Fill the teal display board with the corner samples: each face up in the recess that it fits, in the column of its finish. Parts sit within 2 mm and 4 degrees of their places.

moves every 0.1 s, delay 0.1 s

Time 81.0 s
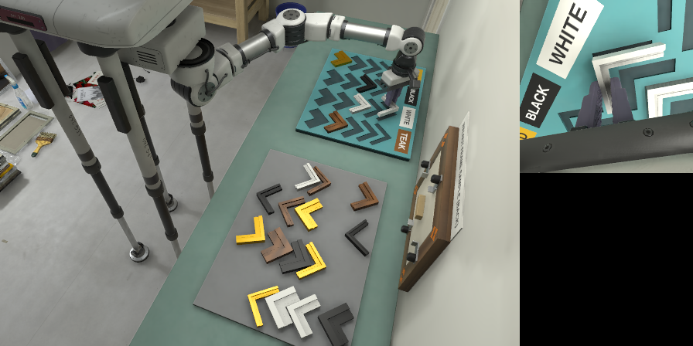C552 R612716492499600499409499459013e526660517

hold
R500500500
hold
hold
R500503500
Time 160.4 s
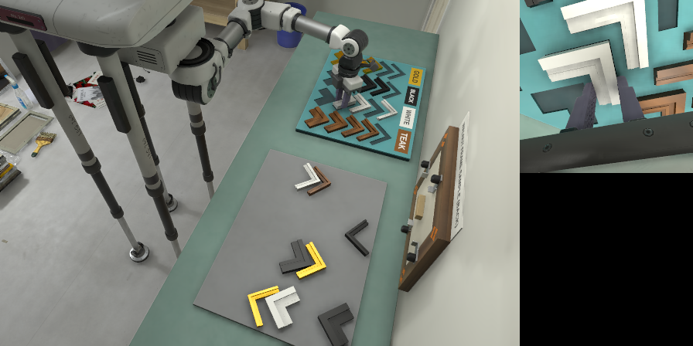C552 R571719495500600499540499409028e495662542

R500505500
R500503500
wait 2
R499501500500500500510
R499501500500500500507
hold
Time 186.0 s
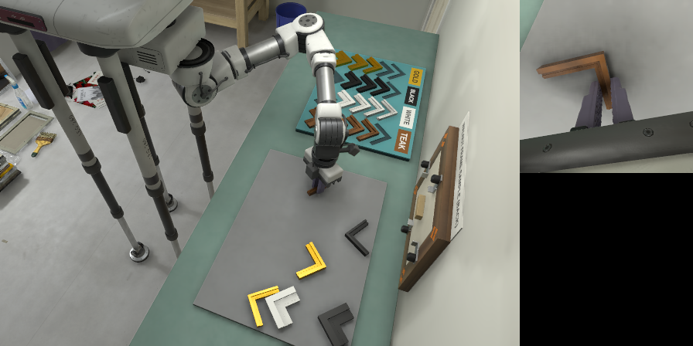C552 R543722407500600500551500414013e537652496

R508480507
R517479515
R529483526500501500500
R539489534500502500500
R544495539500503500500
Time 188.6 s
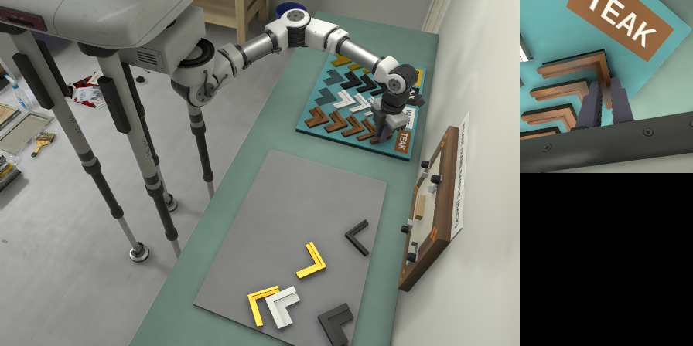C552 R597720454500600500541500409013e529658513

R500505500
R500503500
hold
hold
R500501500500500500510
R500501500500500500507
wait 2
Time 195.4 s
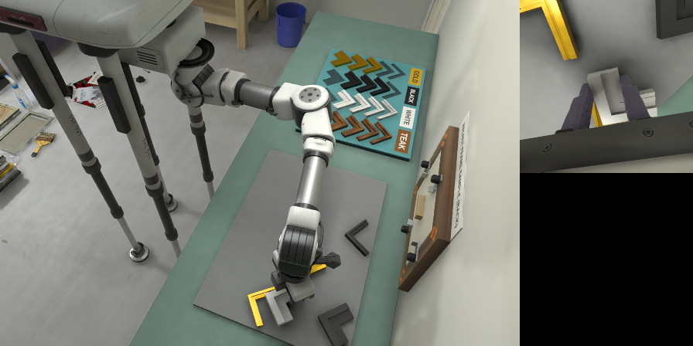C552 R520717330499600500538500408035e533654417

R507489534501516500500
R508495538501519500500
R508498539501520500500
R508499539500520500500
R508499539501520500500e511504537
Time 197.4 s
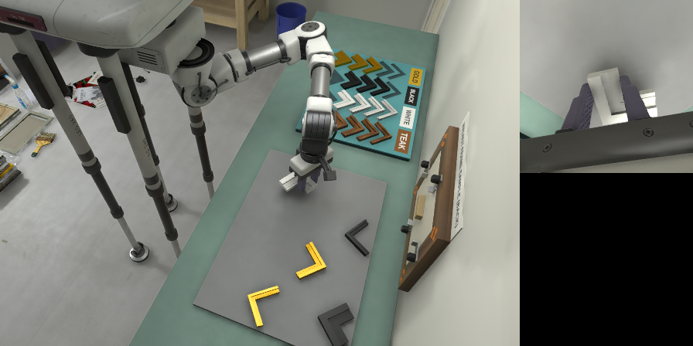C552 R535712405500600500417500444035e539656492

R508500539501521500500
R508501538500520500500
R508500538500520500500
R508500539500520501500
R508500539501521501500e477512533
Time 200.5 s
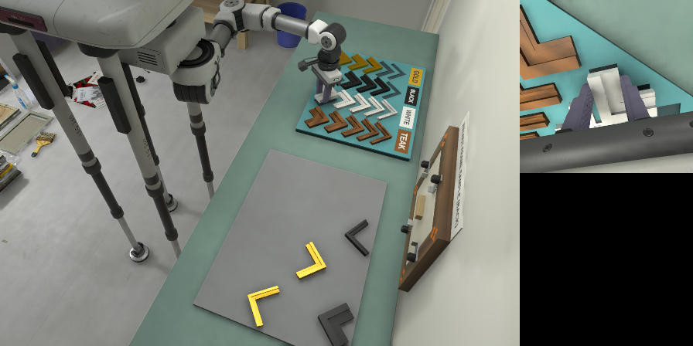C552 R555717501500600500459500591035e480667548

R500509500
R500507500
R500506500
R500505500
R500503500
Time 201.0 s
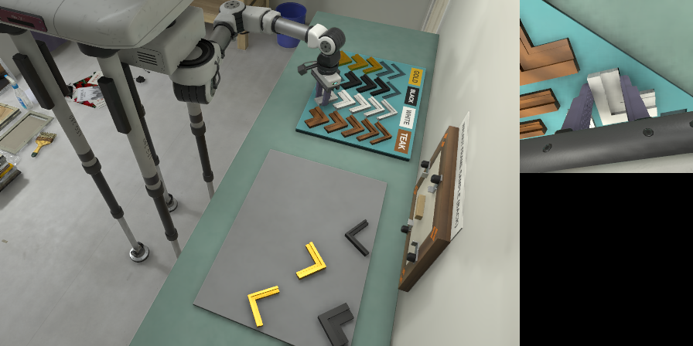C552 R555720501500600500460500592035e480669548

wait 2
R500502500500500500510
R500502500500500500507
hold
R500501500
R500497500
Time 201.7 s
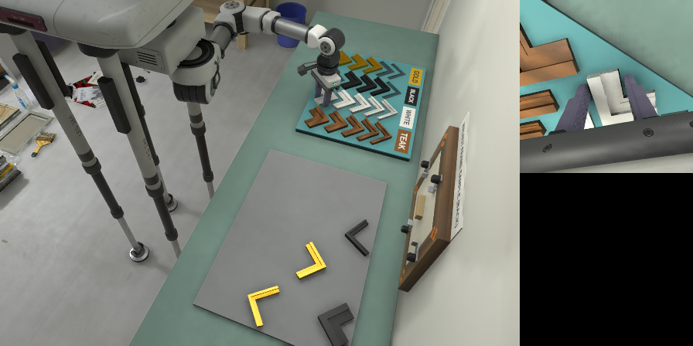C552 R555721501500600500460500592045e479670548

R500491500
R501484495
R501478486500499500500
R502478472
R504484457500498500500
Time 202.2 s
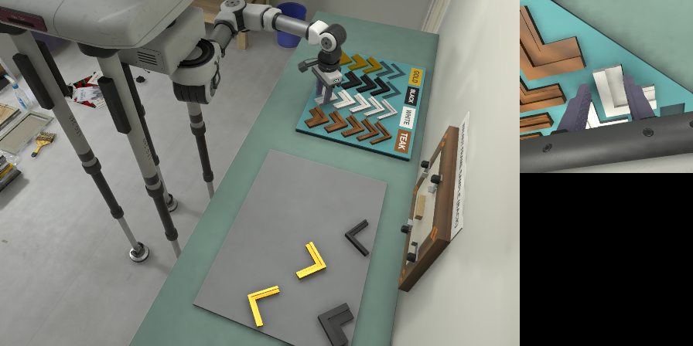C552 R555715499500600500460500592042e481667548

R505491446500498500484
R505495442500497500500
R505498442500497500500
R505499442500497500500
R505500442500498500500
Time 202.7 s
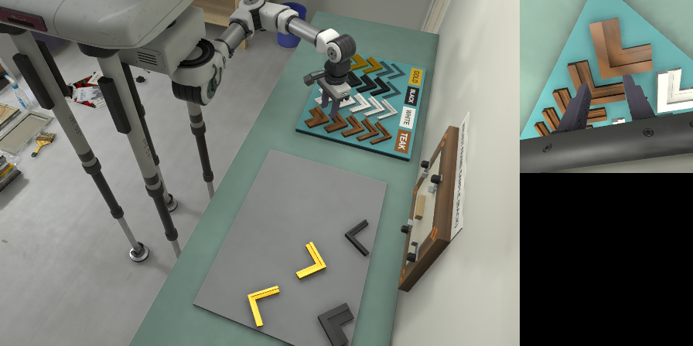C552 R557710474500600501456500590038e499661540

R505500442499498500500
R506500443499497500500
R506500443499497500500
R505500442500497500500
R505500442
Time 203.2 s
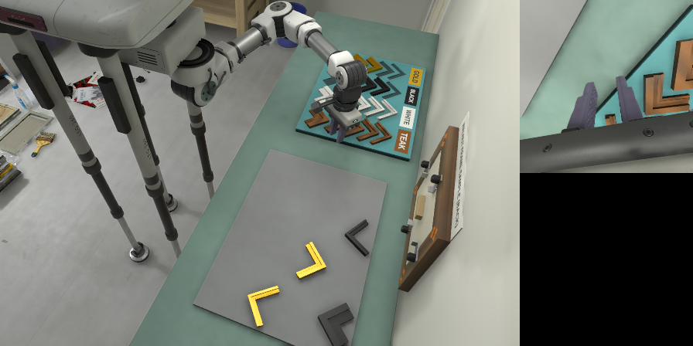C552 R560710448500600500452500588026e519658524

R505500442500498500500
R505500442499497499500
R505500442499497499500
R505499442499497500500
R505500442500498500500
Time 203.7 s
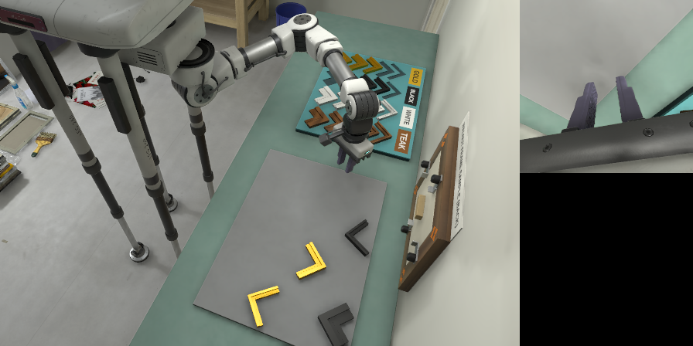C552 R562711419500600500448500586026e536656501

R505500442500498500500
R505501444499498499500
R505502447499497499500
R504504454499497499500
R503505461500497500500
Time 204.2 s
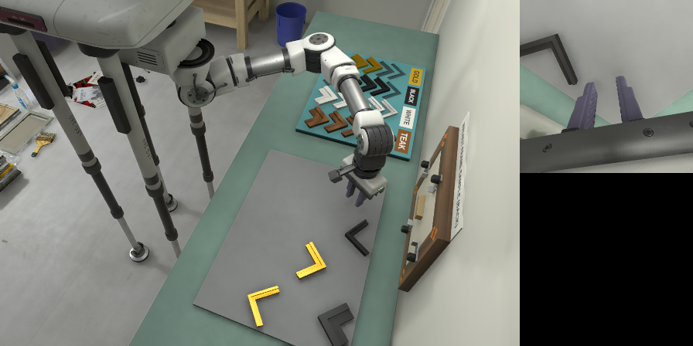C552 R565711388499600500444499583026e544656474

R503506471
R502505480500499500500
R501504489499499499500
R500501495
hold
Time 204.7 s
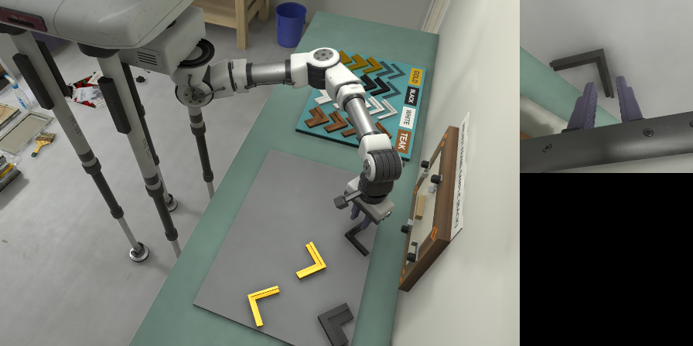C552 R566714374499600500441499581026e545657460

R500500500500500500500
hold
R500501500
R500505500
R500510500
R500515500
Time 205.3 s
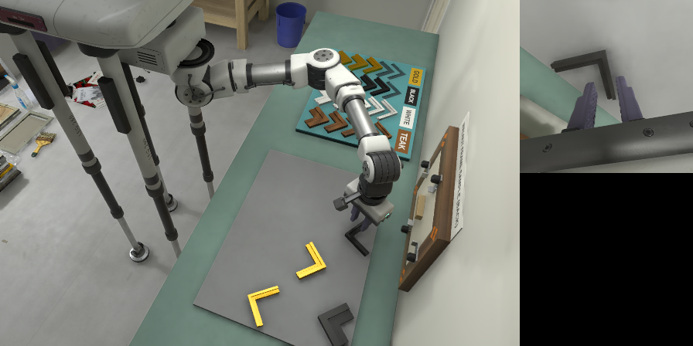C552 R566714374500600500441500581026e545657460

R501517500
R501516500
R500512500
R500506500
R500502500
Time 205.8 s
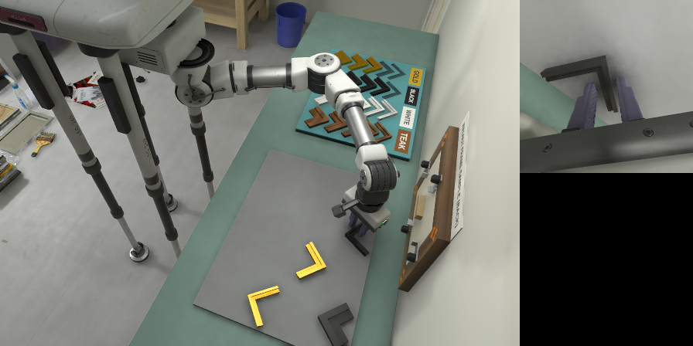C552 R566722373500600500441500581026e546661460

hold
R500500500500500500481
hold
hold
hold
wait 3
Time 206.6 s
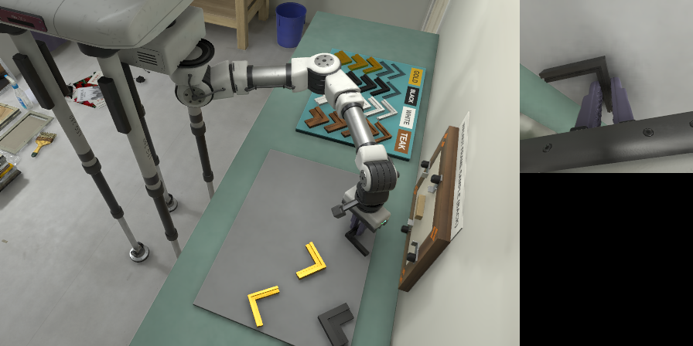C552 R566722374500600500441500581013e546661460

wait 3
R500494500
R500487501
R501480507500498500500
R502478515500495500500e499492514
R504483525500489500500
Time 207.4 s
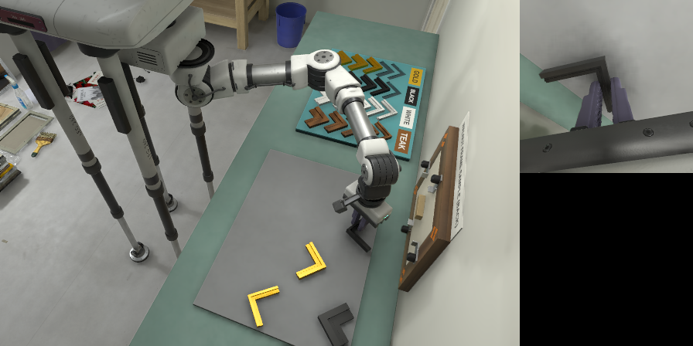C552 R566718374500600500441500580013e545659461

R505490532500484500500
R506495535500481501500
R507496535500480501500
R508498535500479500500
R509499535501478500500
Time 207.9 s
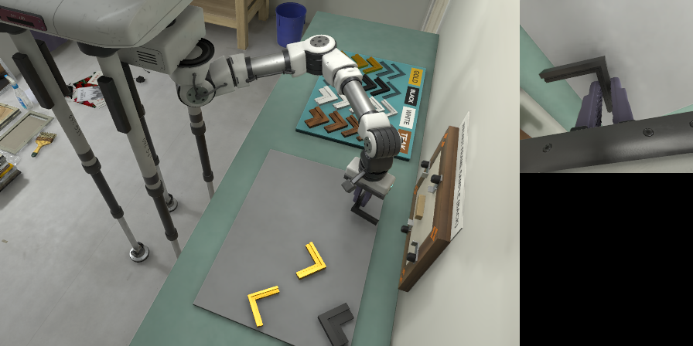C552 R570712391499600500419500559013e544656475

R509500535501479500500
R509500535500479500500
R510500535500479500500
R511500535500479500500
R511500534500479500500
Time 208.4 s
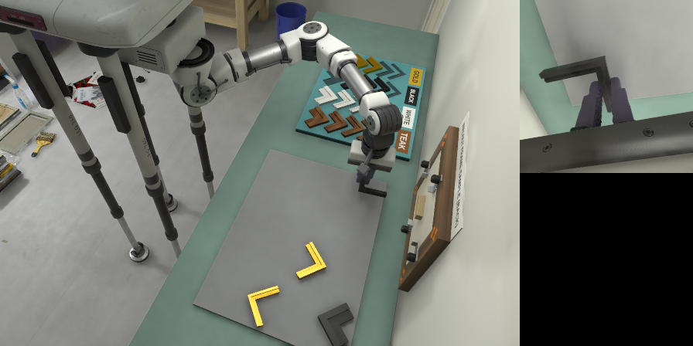C552 R574712407500600500404500529013e540655490

R511500534500479500500
R512500534501479500500
R512500535501479500500
R513500534500479500500
R513500534500479500500
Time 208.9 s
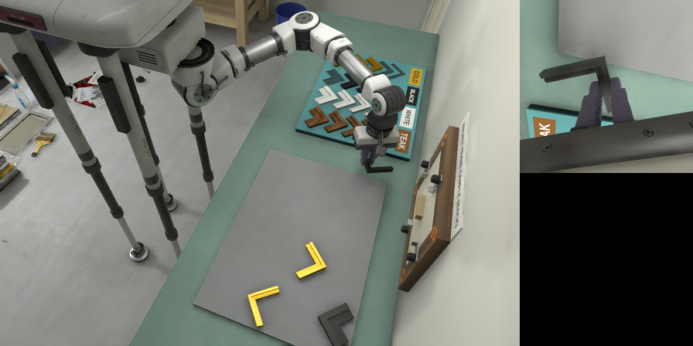C552 R580712426500600500401500489013e535654501

R513500534500479500500
R512500534500479500500
R513500534500479500500
R513500533500479500500
R513500533501479500500
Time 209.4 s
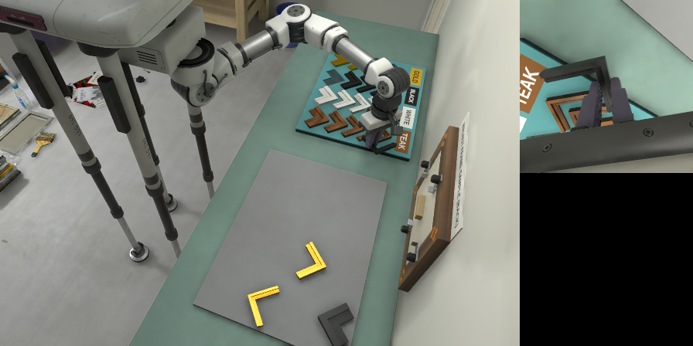C552 R586712441499600500410499457013e530653510

R513500534501479500500e491501512
R513499534500480499500e492503512
R514500534500480499500
R514500533500479500500
R513500533500479500500
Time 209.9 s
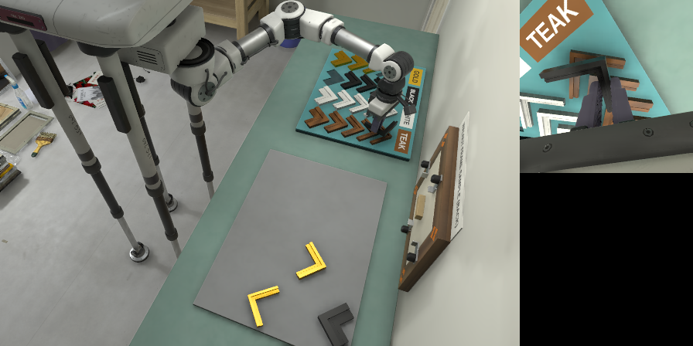C552 R593712460500600500434500425013e525654517

R513500533500479500500
R514499534500479500500
R515499533500479500500
R515500533501479500500
R515500532501479499500
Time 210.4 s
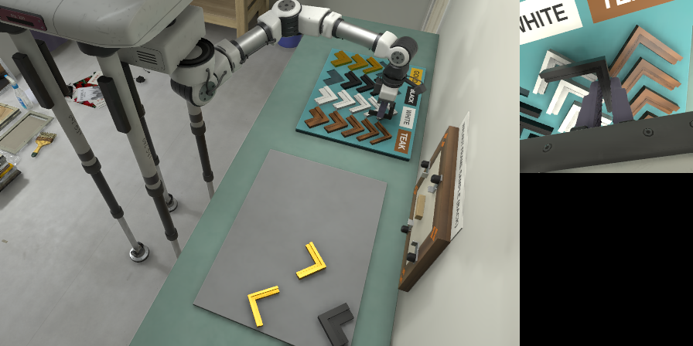C552 R600712476499600499465499406013e523654520

R515500532500479499500
R516499532500479499500
R517500532500479500500
R517500531500479500500
R518501531500479500500
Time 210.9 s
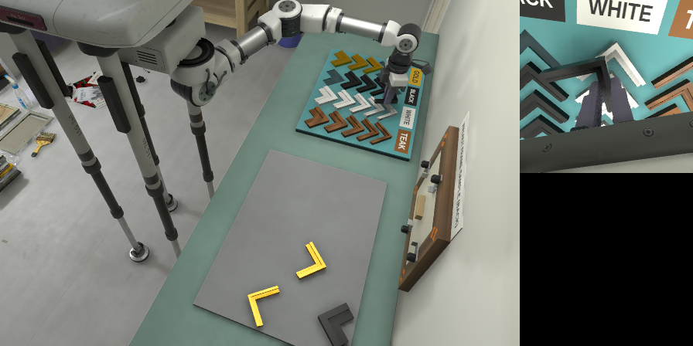C552 R608712492499600499502499400013e523654520

R518502531500479500500
R519503530501480499500
R518506528501482499500
R516508524500485499500
R511511516500491500500
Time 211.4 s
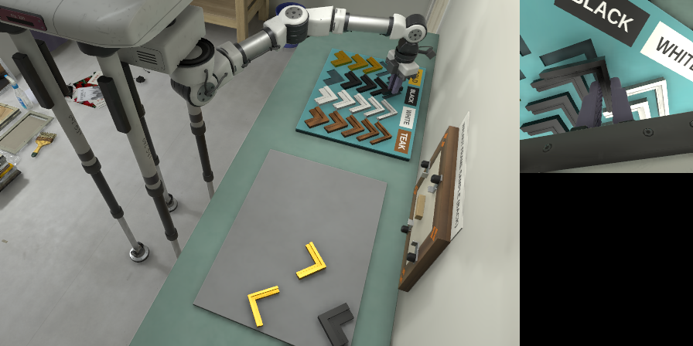C552 R617714507499600499535500406013e527656514

R506511508
R502507502
hold
hold
hold
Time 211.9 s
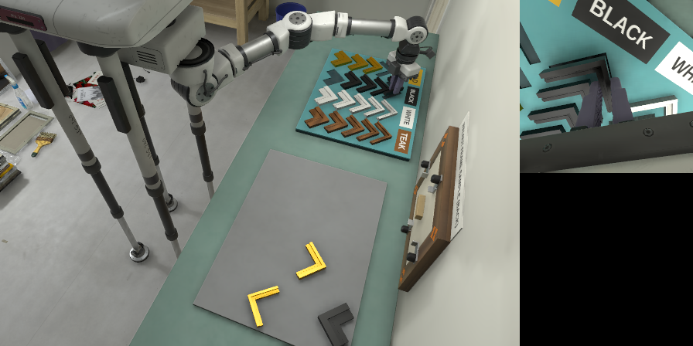C552 R619718510499600499540500408013e530659512

R500504500
R499508500
R499510500
R500508500
R500506500
R500504500
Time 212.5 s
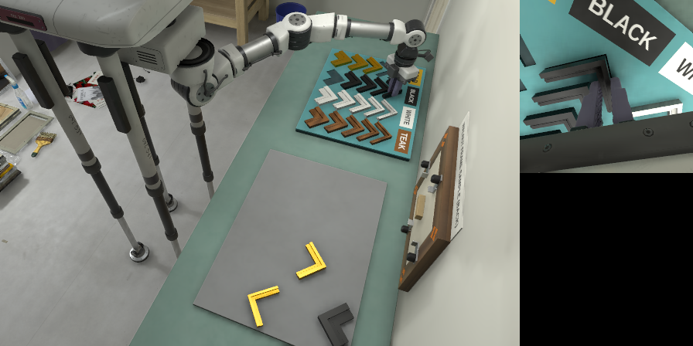C552 R619721510499600499540500408013e530661512

R500504500
hold
hold
R500501500500499500510
R500501500500499500507
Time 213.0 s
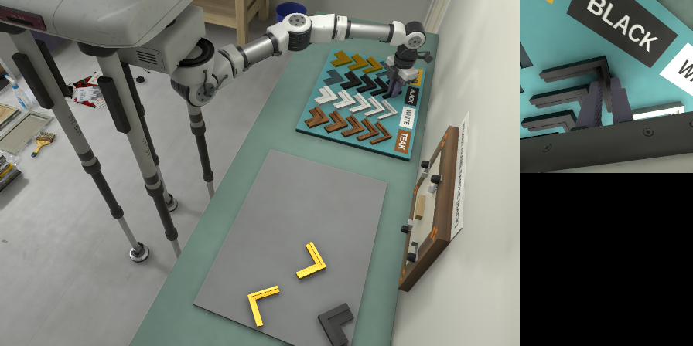C552 R619722510499600499540500408013e530661512

hold
hold
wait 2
R500497500
R500490500
R497482496500501500500
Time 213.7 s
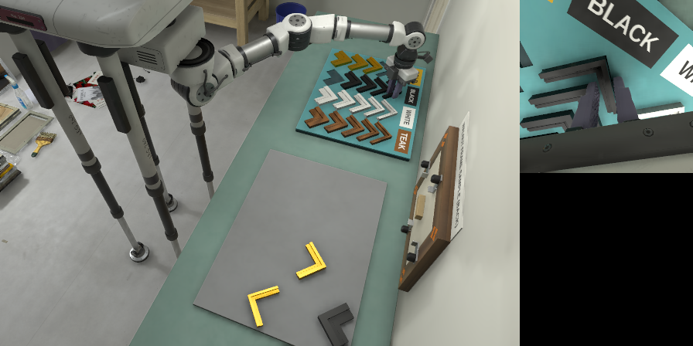C552 R619722510499600499541500409020e530661512

R491475488500503500500
R482477476500506500500
R473482464500509500500
R468491455499511501528
R467495451499511501500
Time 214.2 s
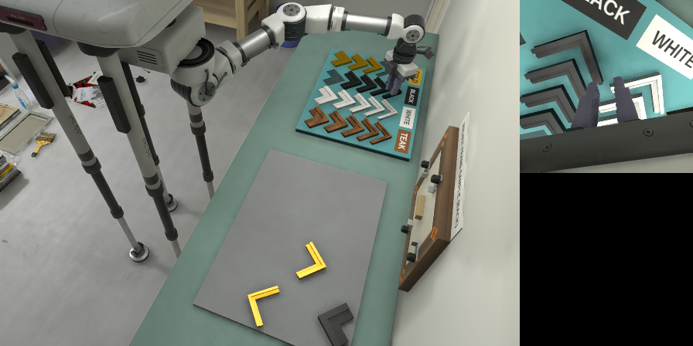C552 R613712502499600500534500406020e525654517

R467499448499512501500
R468500448500512501500
R470501447500512501500
R472501446500512500500
R473501445499512500500
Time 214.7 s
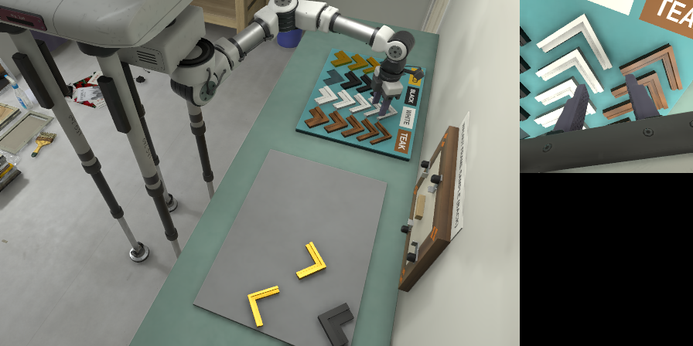C552 R597710477499600500514500401048e520650522

R474500445499512501500
R475500444500512501500
R476500444500512500500
R477500444500512500500e516502480
R478500444499512501500e518503476
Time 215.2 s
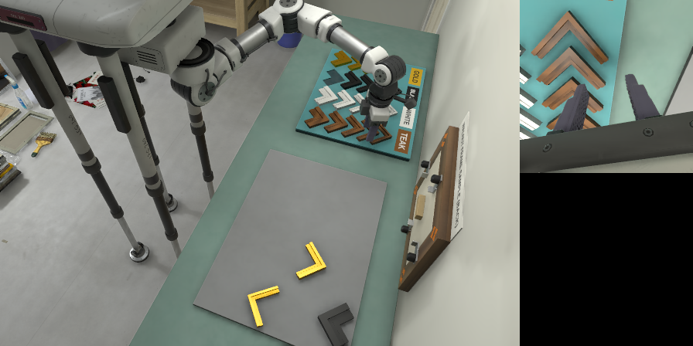C552 R584710449499600500493500400048e525648515

R478501443499513501500
R478501443500512500500
R478500443500512500500
R479500444500512500500
R480500444499512500500
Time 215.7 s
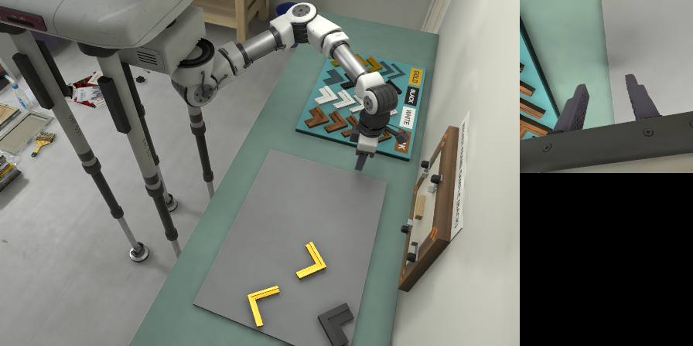C552 R573710421499600501472500404048e534648501

R480500443499512500500
R480500443500512500500
R479500443500512500500
R480500443500512500500
R481500443499512500500
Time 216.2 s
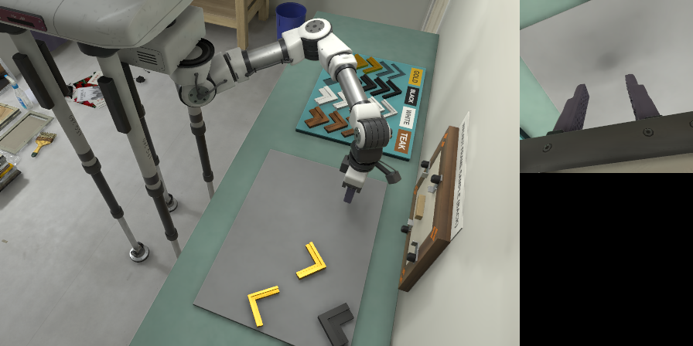C552 R562711392499600501452500412048e542648479

R481500442499512500500
R482499442499512500500
R483499442500512500500
R484500443500512499500
R485500442499512499500
